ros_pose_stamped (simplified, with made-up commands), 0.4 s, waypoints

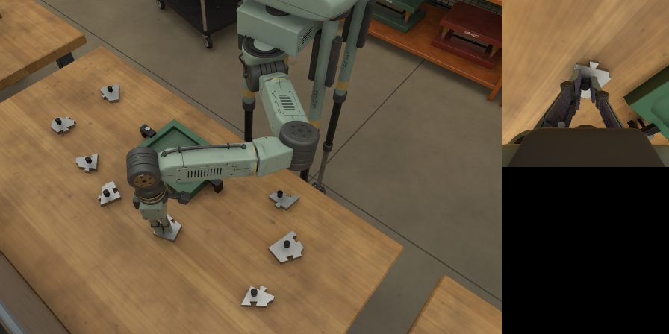R 758 37 34, 0 1 -100, -82 -57 0, 14. Base. Camera 1048 508 963, -49 -34 -80, -56 83 0
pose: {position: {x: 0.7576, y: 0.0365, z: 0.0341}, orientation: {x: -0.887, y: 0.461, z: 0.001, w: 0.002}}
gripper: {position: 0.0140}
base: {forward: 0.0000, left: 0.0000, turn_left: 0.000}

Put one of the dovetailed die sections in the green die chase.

pose: {position: {x: 0.7570, y: 0.0367, z: 0.0531}, orientation: {x: -0.886, y: 0.463, z: 0.001, w: 0.002}}
gripper: {position: 0.0001}
